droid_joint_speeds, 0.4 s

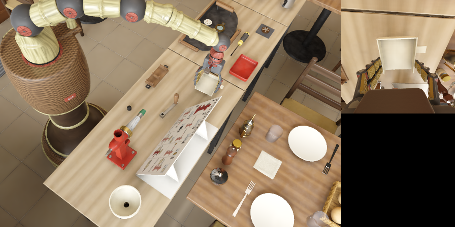R joints -50 63 18 38 -10 65 -57, 568 583 56, 6 -17 -98, 93 38 0, 95. Torso joints 321. Base. Camera 1095 -172 1328, -35 35 -87, 63 77 5

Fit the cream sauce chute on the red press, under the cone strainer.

[0.02, -0.24, 0.13, 0.20, -0.01, -0.10, 0.15, 0.34, 0.000, 0.000, 0.000, 0.000]
